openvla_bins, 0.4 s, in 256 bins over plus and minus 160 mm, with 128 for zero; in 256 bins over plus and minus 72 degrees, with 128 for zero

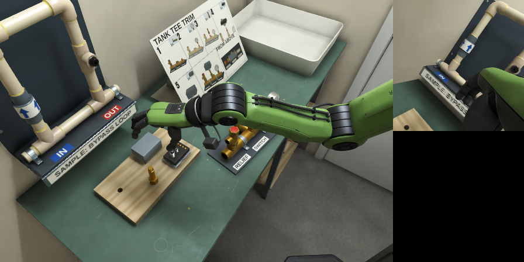R -102 22 700, -34 55 76, -90 -41 -11, 72, tips 15 6 125, 24 92 126, 6 93 126, -10 40 66. Base. Camera 773, -1 -64 -77

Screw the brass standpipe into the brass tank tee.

111 155 162 122 152 117 106 128 136 128 128 116 128 128 118 128 128 128 128 128 128 128
